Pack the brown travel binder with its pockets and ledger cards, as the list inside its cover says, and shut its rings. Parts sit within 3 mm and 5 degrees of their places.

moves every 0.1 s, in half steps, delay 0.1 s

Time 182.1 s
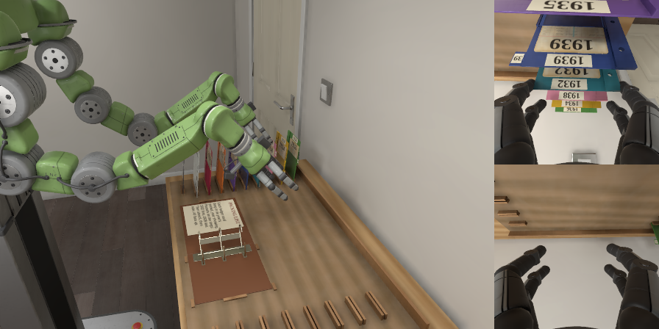C528 R523619453565574517474501597092t518446647i518554647m482554647r482446647e411602431 L512631556555583514475500597122t518569646i518432646m482442648r482559648e410614533

L496496499
hold
hold
hold
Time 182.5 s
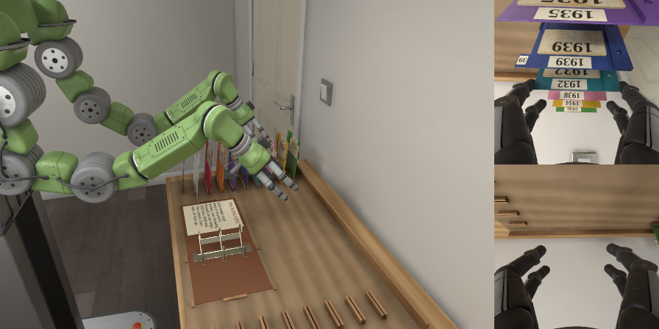C528 R523619453565574517474500597092t518446647i518554647m482554647r482446647e411602431 L511631556554583514475501597122t518569646i518432646m482442648r482559648e410614533

R494500508501500496500t500495500i500505500m500505500r500494500 L497492501
R489500519504500491500t500489500i500511500m500511500r500489500 L497488498
R482504536505500482500t500485500i500515499m500516500r500485500 L499482494
R479504551508500474500t500485499i500517498m500517498r500483498 L501478488
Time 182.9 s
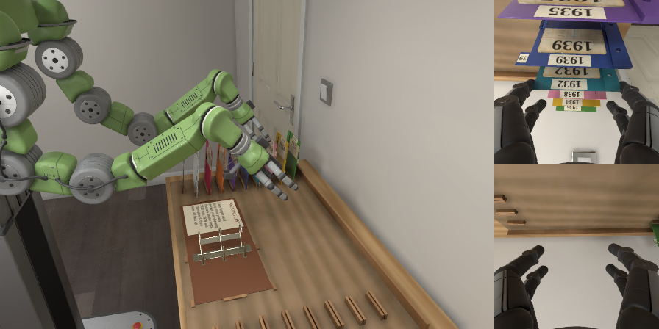C528 R522619455567572518474500597102t518441647i518559647m482559647r482441647e409604431 L511630556554583514475501597122t518569646i518432646m482442648r482559648e410613533

R475508565510500468500t500486497i500515497m500515497r500485497 L504472476501500498500
R473508571511500466500t500492498i500510497m500509497 L508468464
R472510573512502465500t500495498 L512464447503500499500
R472510573512502465500 L516464434503500499500
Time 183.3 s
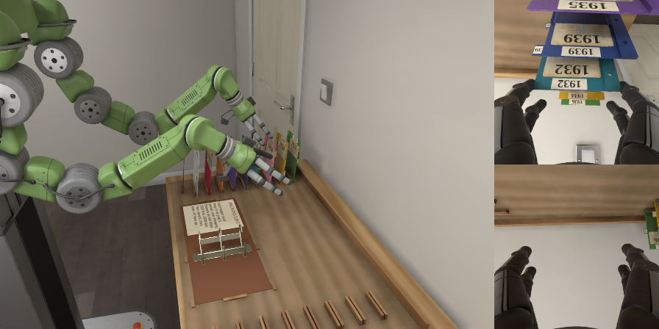C528 R518620468581555521475500597126t518423645i518577645m482578645r482422645e398611432 L512624552555583514475500597122t518569646i518432646m482442648r482559648e412611532

R472512573510500463500 L520466421502500497500
R473510571512500462500 L523468414502500497500
R472510573513500463500 L523466406502500497500
R474508574512500465500 L522462404502500497500
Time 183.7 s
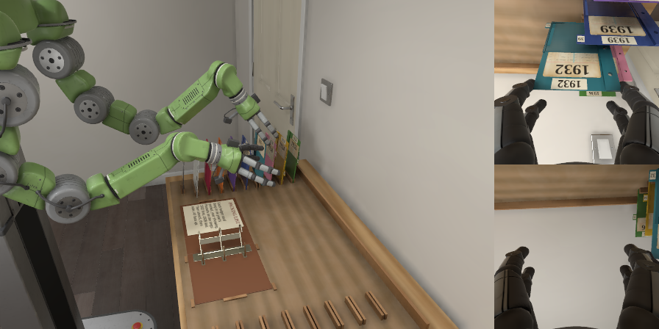C528 R513622483592531523476499597126t518421644i518579644m482579644r482421644e389619432 L517618536556582516475499597122t518569646i518432646m482442648r482559648e416608524

R474510570511500466500 L519460409504500498500
R477508562509498470500 L514458415
R483506546506498477500 L511456427501502498500
R488500528504500483500 L507458440
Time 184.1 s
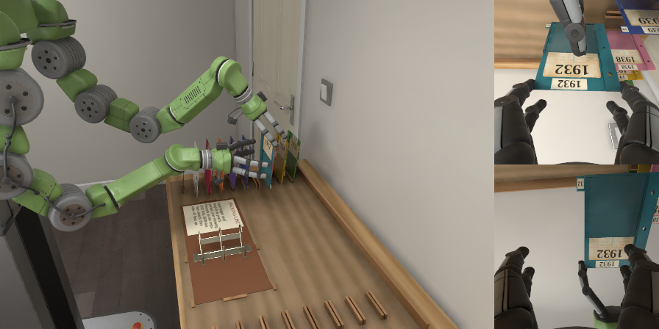C528 R509623498597507525475497597126t518421644i518579644m482579644r482421644e388626434 L521610517557580518474497597122t518569646i518432646m482442648r482559648e421601514

R494498513 L503464453
L499468463
L497476476
L497484486
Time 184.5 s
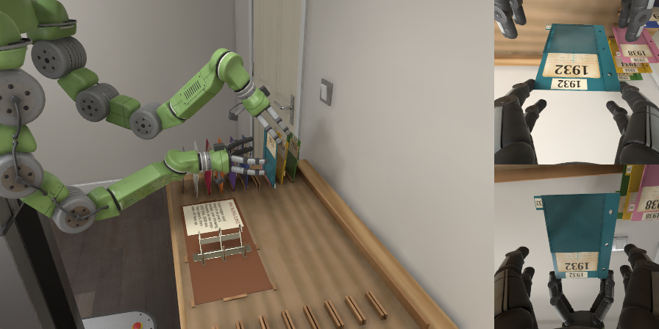C528 R507623502597500525475497597126t518421644i518579644m482579644r482421644e389628435 L523602507557580518475497597122t518569646i518432646m482442648r482559648e424596509

L499492494
hold
hold
hold
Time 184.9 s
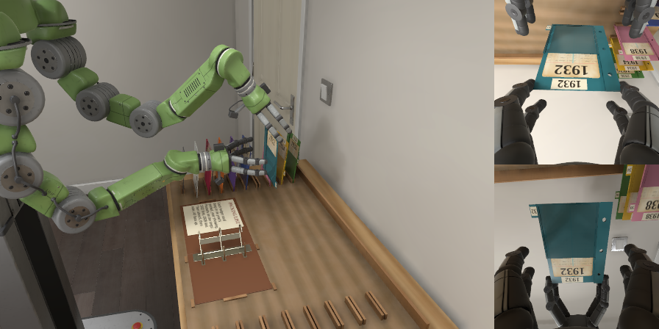C528 R507624502597500525475497597126t518421644i518579644m482579644r482421644e389628435 L523600505557580517475497597122t518569646i518432646m482442648r482559648e425594508

R502498501t500504502i500497502m500497502r500503502
R508498503t500505502m500497501r500505502
R521498505499498502500t500504502i500497501 L496498502498498499500
R532496507t500500501i500497501m500498501
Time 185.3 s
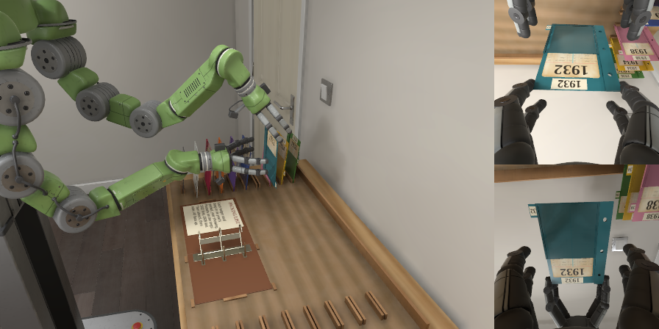C528 R508624502597500525475497597126t518424645i518578645m482577645r482423645e389628435 L523600505557580517475497597122t518569646i518432646m482442648r482559648e425594508

R536496508499500502500t500499500i500497501m500498501r500502501
R533498508498500503500t500500499
R524498507i500501500m500500501r500498499
R515496503m500501500
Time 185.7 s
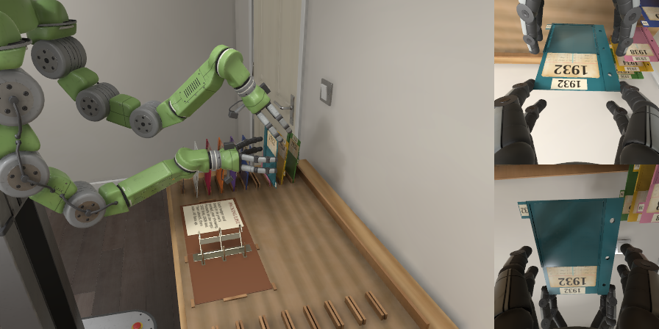C528 R516624503597502526474497597126t518424646i518574646m482575646r482427647e395626439 L523600505558580517474498597122t518569646i518432646m482442648r482559648e425595508

hold
Rt500499501
hold
hold
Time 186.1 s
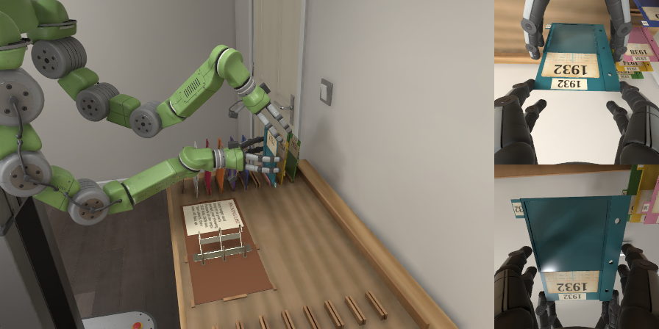C528 R518623504597502526474498597126t518424645i518576646m482576646r482424645e396625440 L523600505558580517474498597122t518569646i518432646m482442648r482559648e425595508

Rt500505501i500496501m500497501r500501501
Rt500507501i500490501m500491501r500507501
Rt500506500i500489501m500489501r500511501
Rt500504500i500495500m500495500r500506501
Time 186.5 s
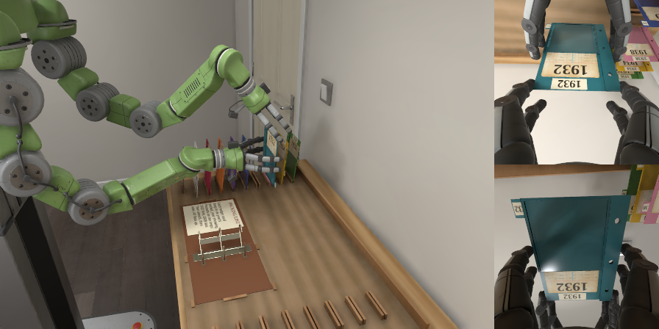C528 R518623504597503526474498597126t518428647i518572647m482572647r482426646e396625440 L523600505558580517474498597122t518569646i518432646m482442648r482559648e425595508

Rt500500501i500499501m500499501r500501501 Li500510502
Rt500503502i500493503m500493503r500507503
Rt500507502i500487503m500487503r500512503
Rt500507502
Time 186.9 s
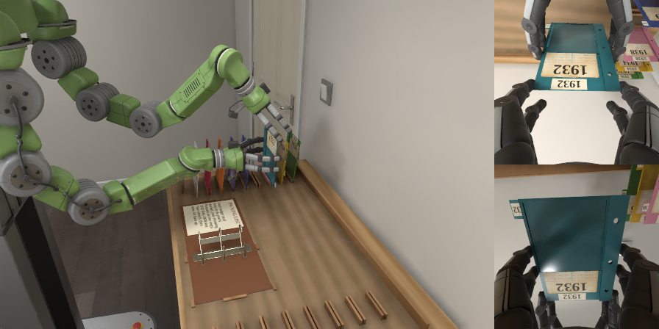C528 R518623504597503526474498597123t518430647i518569647m482569647r482431647e396625440 L523600505558580517474498597121t518569646i518432646m482442648r482559648e425595508

hold
Rm500489503
hold
Ri500490503m500490503 Lt500497501i500507502
Lt500499500i500502501
Lt500501500i500499500m500499500r500501500
Lt500501500i500499500m500498500r500502500
Lt500502500i500499500m500497500r500503500
Lt500502500i500498500m500497500r500503500
Lt500505500i500495500m500492500r500508500
Lt500505499i500494499m500487499r500512499
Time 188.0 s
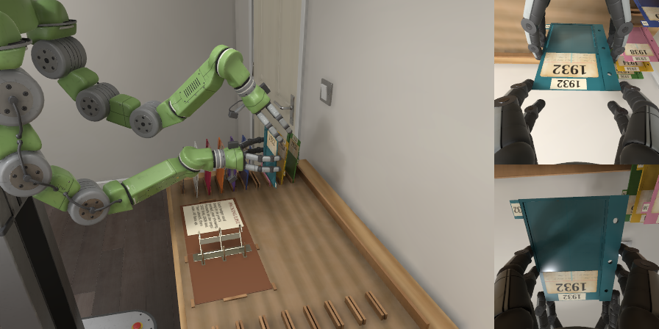C528 R518623504597503526474498597121t518430647i518568647m482568647r482432647e396625440 L523600505558580517474498597126t518572646i518429645m482439648r482562648e425595508

Lt500503500i500497501m500489499r500510499
Li500500501m500493499r500506499
Lt500499500i500502501
Lm500499499
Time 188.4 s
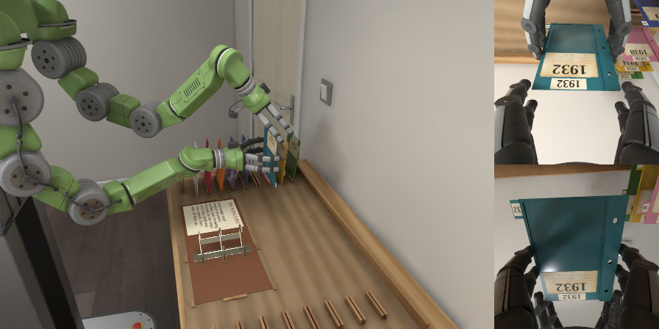C528 R518623504597503526474498597121t518430647i518568647m482568647r482432647e396625440 L523600505558580517474498597126t518576646i518423646m482425647r482574647e425595508

Lt500499500
R497504498 L494490501
R496510492499500502500 L491484503
R492518480497500508500 L478482511
R490520464497500515500 L458486522
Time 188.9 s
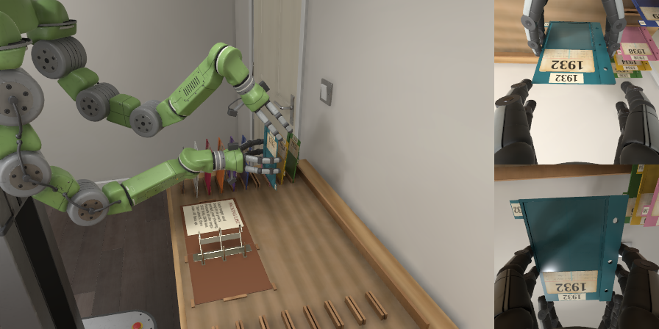C528 R518625503597504526474498597121t518430647i518568647m482568647r482432647e396625439 L522599505558580517474498597126t518575646i518424646m482425646r482575646e425594508

R488520446493500524500 L433500534499500502500
R488514436491500530500 L415518543
R486512432491500535500 L404530548498500503500
R487510431490500537500 L400532551498500503500
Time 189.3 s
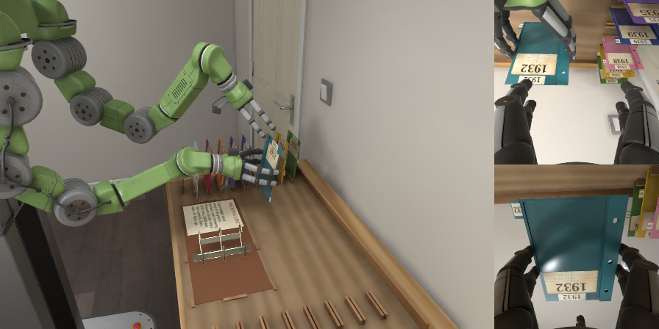C528 R516630491594522525475498597121t518431647i518568647m482568647r482432647e392622435 L508600513557580516475498597126t518575646i518425646m482425646r482575646e418601512

R489510432488500538500 L401534549
R490510430490500539500 L403536550499500504500
R490510430490500539500 L403536550
R490512430490500537500 L403536553498500503500
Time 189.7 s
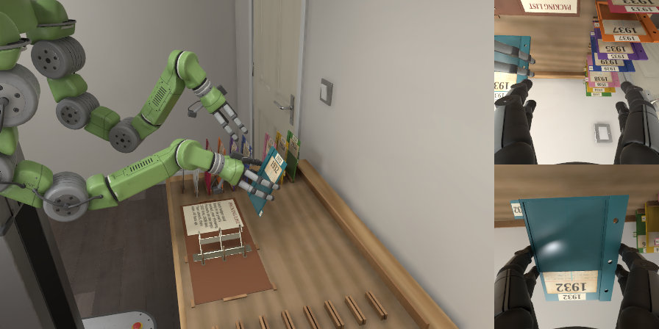C528 R513633476584549523475498597121t518431647i518568647m482568647r482432647e390616431 L488607523556581515475499597126t518575646i518425646m482425646r482575646e403612518

R489512432490500537500 L410538555498500503500
R486512432490502539500 L419542558
R480514433488502538500 L439546565
R473522433488500538500 L458550566501498503500
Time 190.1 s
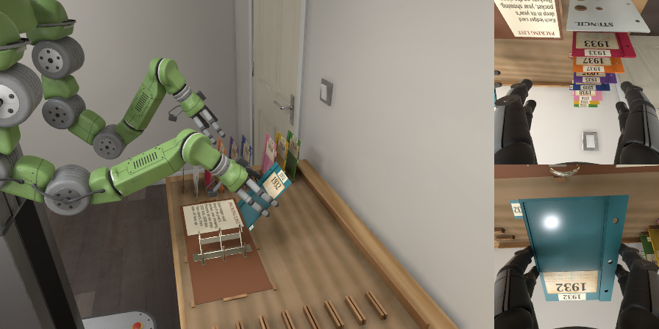C528 R510636462568571519475498597121t518431647i518568647m482568647r482432647e394610430 L470615535556582514476500597126t518575646i518425646m482425646r482575646e386620523

R466526436490500537500 L476540554
R461528440490502537500 L486526534
R457530439488502538500 L493510517
R456532436488500538500 L497502505
